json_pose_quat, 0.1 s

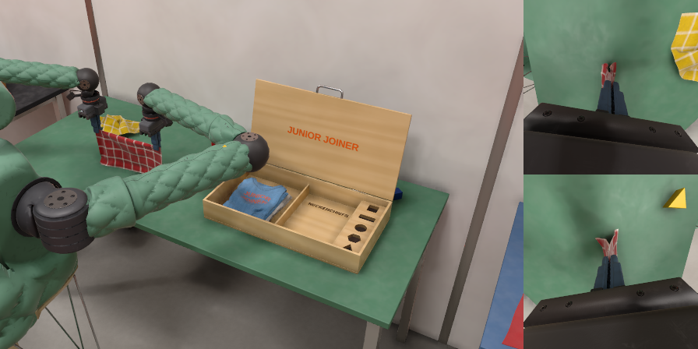R 703 38 151, 1 0 -100, -100 -7 -1, 2. L 683 325 150, 2 0 -100, 100 7 2, 2. Base. Camera -533 -1178 1172, 70 43 -56, 52 -85 0
{"right": {"position": [0.703, 0.038, 0.151], "rotation": [0.007, -0.731, 0.682, -0.004], "gripper": 0.002}, "left": {"position": [0.683, 0.325, 0.150], "rotation": [0.005, 0.684, 0.730, 0.007], "gripper": 0.002}, "base": [0.000, 0.000, 0.000]}

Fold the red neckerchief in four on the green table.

{"right": {"position": [0.728, 0.034, 0.172], "rotation": [0.013, -0.731, 0.682, -0.011], "gripper": 0.004}, "left": {"position": [0.707, 0.319, 0.171], "rotation": [0.012, 0.684, 0.730, 0.012], "gripper": 0.004}}
